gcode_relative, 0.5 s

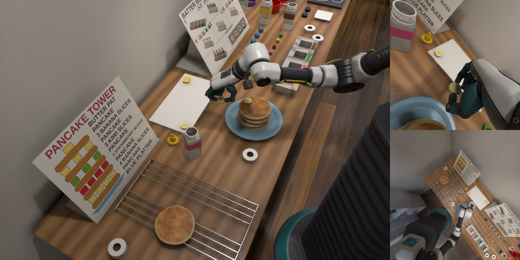R 494 -410 948, 1 0 -100, 96 -28 1, 13, tips 17 26 107, 17 65 108, 7 43 73, -10 40 65, -21 39 58. Base. Camera 658 367 1760, -5 -63 -77, -99 13 -4

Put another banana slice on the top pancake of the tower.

G91 G1 X-93.8 Y53.3 Z3.9 A0.1 B-0.4 C4.9 S10.7
